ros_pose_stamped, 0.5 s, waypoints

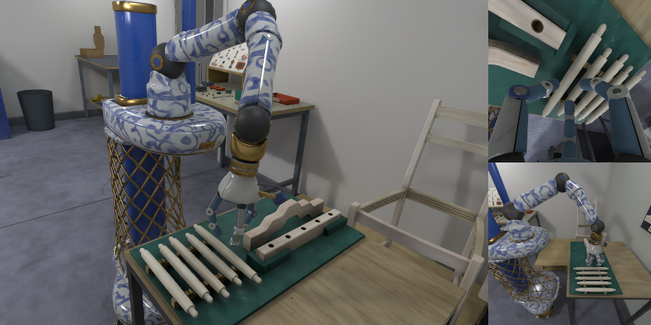R 551 -127 70, 0 -17 -99, 2 -99 17, 38, tips 0 -27 147, 24 14 146, -24 14 147. Base. Camera 991 -510 493, -67 63 -39, 66 75 7
pose: {position: {x: 0.5512, y: -0.1266, z: 0.0697}, orientation: {x: 0.996, y: 0.008, z: 0.000, w: 0.083}}
gripper: {position: 0.0385}
thumb: {thumb_x: 0.0000, thumb_y: -0.0270, thumb_z: 0.1465}
index: {index_x: 0.0237, index_y: 0.0137, index_z: 0.1464}
middle: {middle_x: -0.0238, middle_y: 0.0136, middle_z: 0.1466}
base: {forward: 0.0000, left: 0.0000, turn_left: 0.000}

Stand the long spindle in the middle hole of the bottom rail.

pose: {position: {x: 0.5495, y: -0.1372, z: 0.0273}, orientation: {x: 0.996, y: -0.002, z: -0.001, w: 0.086}}
gripper: {position: 0.0384}
thumb: {thumb_x: 0.0000, thumb_y: -0.0274, thumb_z: 0.1466}
index: {index_x: 0.0233, index_y: 0.0136, index_z: 0.1463}
middle: {middle_x: -0.0239, middle_y: 0.0130, middle_z: 0.1466}
base: {forward: 0.0001, left: -0.0001, turn_left: 0.000}
